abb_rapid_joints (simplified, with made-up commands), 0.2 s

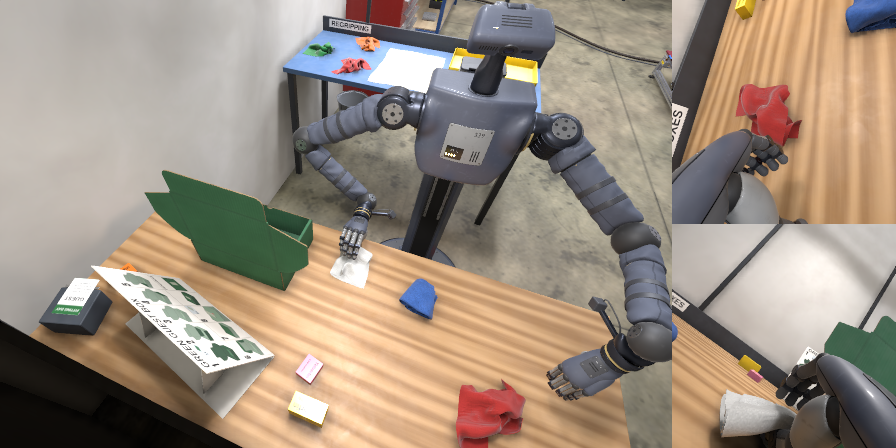R joints 10 63 -87 120 -79 -82 122, 365 -248 41, 79 -1 -62, 62 0 79, 30, tips 15 24 124, 21 69 126, 4 69 126, -13 70 122, -28 71 109. L joints 59 45 -50 69 75 -85 -40, 594 352 124, -20 28 -94, -53 77 34, 64, tips 15 -7 124, 21 -86 125, 4 -86 125, -13 -86 122, -27 -89 109. Torso joints 724. Base. Camera 1003 -134 962, -62 -18 -76, -30 95 2
T_ROB_R: MoveAbsJ [10.0,63.1,-87.1,119.9,-78.9,-81.8,122.0], v10, fine, tool0;
T_ROB_R: g_MoveTo 30.1;
T_ROB_R: Set_thumb [15.0,24.1,124.5];
T_ROB_R: Set_index [20.9,69.4,125.6];
T_ROB_R: Set_middle [4.1,69.2,125.6];
T_ROB_R: Set_ring [-12.7,69.7,121.6];
T_ROB_R: Set_little [-28.0,71.4,109.3];
T_ROB_L: MoveAbsJ [59.3,45.2,-49.9,69.4,75.1,-84.6,-40.2], v10, fine, tool0;
T_ROB_L: g_MoveTo 64.3;
T_ROB_L: Set_thumb [14.7,-6.9,124.0];
T_ROB_L: Set_index [20.7,-86.2,125.3];
T_ROB_L: Set_middle [3.9,-86.1,125.1];
T_ROB_L: Set_ring [-12.8,-86.3,121.8];
T_ROB_L: Set_little [-27.3,-88.7,109.4];
Set_torso [723.9];
Set_base [0.0,0.0,0.0];

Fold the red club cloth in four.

T_ROB_R: MoveAbsJ [5.3,63.7,-89.0,121.3,-83.8,-86.0,122.0], v300, fine, tool0;
T_ROB_R: g_MoveTo 30.4;
T_ROB_R: Set_thumb [14.8,24.3,124.5];
T_ROB_R: Set_index [20.8,69.3,125.8];
T_ROB_R: Set_middle [4.1,69.5,125.6];
T_ROB_R: Set_ring [-12.6,68.9,121.5];
T_ROB_R: Set_little [-27.9,71.4,109.3];
T_ROB_L: MoveAbsJ [59.3,45.3,-49.9,69.5,75.1,-84.6,-40.1], v10, fine, tool0;
T_ROB_L: g_MoveTo 64.0;
T_ROB_L: Set_thumb [14.5,-6.9,124.1];
T_ROB_L: Set_index [20.7,-86.4,125.3];
T_ROB_L: Set_middle [3.8,-85.9,125.6];
T_ROB_L: Set_ring [-12.8,-86.5,121.8];
T_ROB_L: Set_little [-27.2,-88.7,109.5];
